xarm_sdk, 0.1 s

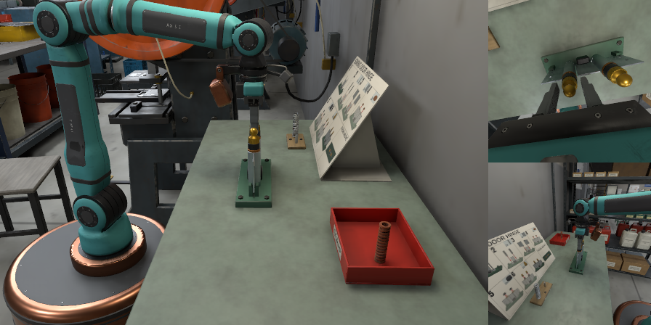R 594 -143 155, 0 0 -100, -2 -100 0, 42. Camera 609 -1116 498, -4 91 -42, 100 4 -2
arm.set_servo_cartesian([594.3, -143.4, 154.9, -179.9, 0.1, -1.2])
arm.set_gripper_position(325)

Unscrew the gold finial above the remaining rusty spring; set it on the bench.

arm.set_servo_cartesian([594.2, -143.5, 154.7, -179.9, -0.4, -1.2])
arm.set_gripper_position(16)
